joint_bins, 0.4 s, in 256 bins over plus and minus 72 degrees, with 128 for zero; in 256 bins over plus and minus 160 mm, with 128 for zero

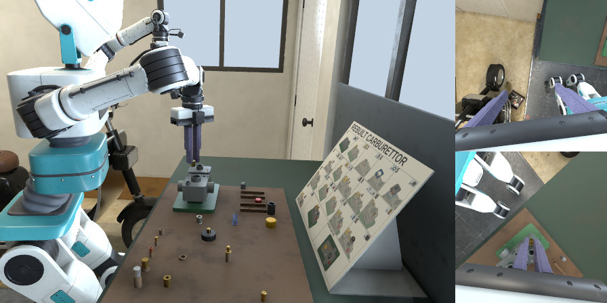R joints 113 24 -103 104 -70 82 -39, 410 -66 121, 0 0 -100, 91 42 0, 14. L joints 169 66 -136 98 -59 115 -153, 336 414 318, 0 0 -100, 0 -100 0, 128. Torso joints 299. Base. Camera 293 -1062 455, 21 93 -29, 98 -22 2

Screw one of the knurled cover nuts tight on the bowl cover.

136 126 119 128 134 121 208 0 128 128 128 128 128 128 128 255 127 128 128 128
